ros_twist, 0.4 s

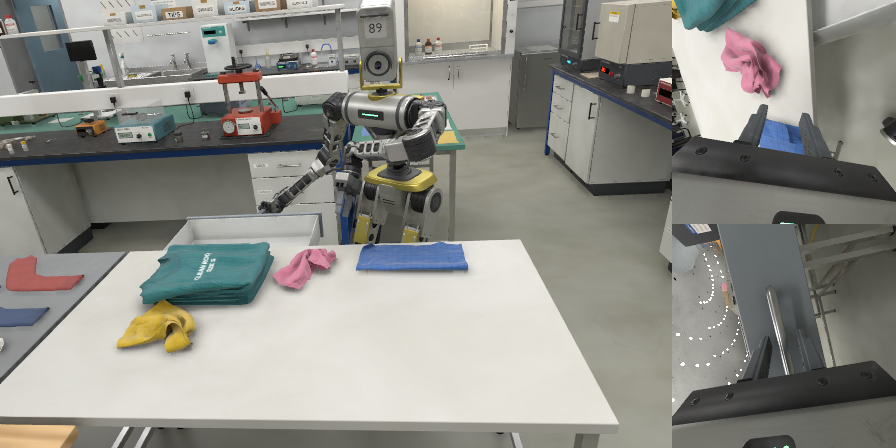R 344 -475 712, 97 20 -13, -12 -6 -99, 36. L 403 94 920, 56 13 -82, -80 -18 -57, 45. Base. Camera 1481 1118 1571, -65 -63 -42, -67 74 -8

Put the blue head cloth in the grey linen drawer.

right_twist: {linear: {x: -0.065, y: -0.033, z: 0.015}, angular: {x: 0.03, y: 0.00, z: 0.00}}
right_gripper: {position: 0.036}
left_twist: {linear: {x: 0.000, y: 0.000, z: 0.000}, angular: {x: 0.00, y: 0.00, z: 0.00}}
left_gripper: {position: 0.045}
cmd_vel: {linear: {x: 0.000, y: 0.000}, angular: {z: 0.000}}
